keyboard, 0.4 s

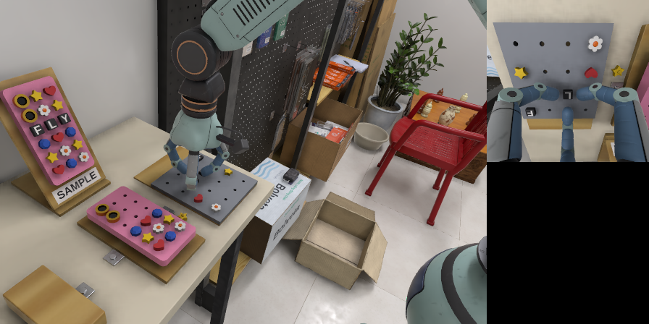R -34 439 510, 0 100 -1, -87 0 -50, 29, tips 0 -23 133, 20 11 133, -20 11 133. Base. Camera 464, 9 60 79, 99 -15 0

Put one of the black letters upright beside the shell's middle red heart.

> f8 x10 thumb 0 6 0 index -5 -3 0 middle 5 -2 0
